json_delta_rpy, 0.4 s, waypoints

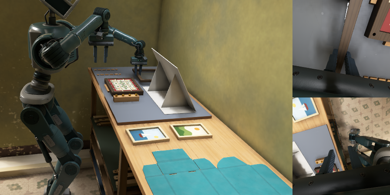R 291 -319 1187, -1 1 -100, -99 -14 1, 35. L 558 313 914, -1 0 -100, -99 -13 1, 20. Base. Camera 286 -1722 1590, 16 91 -38, 99 -13 8

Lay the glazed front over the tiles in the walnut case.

{"right": {"position": {"x": -0.7, "y": -0.1, "z": 0.2}}, "left": {"position": {"x": -67.4, "y": -16.1, "z": 26.1}, "rotation": {"roll": 0.1, "pitch": -0.6, "yaw": 0.5}, "grip": 0.00}, "base": {"forward": -0.1, "left": 0.1, "turn_left": 0.0}}
